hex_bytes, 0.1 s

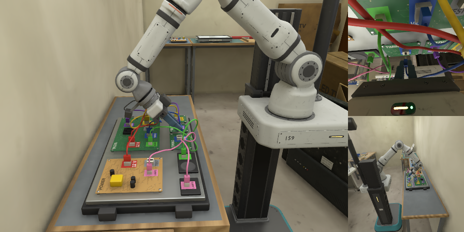R 10 375 758, 68 73 3, -4 0 100, 9. Base. Camera 468, 0 41 91, 100 1 0

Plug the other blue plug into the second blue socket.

820806823800800800FFF800800800
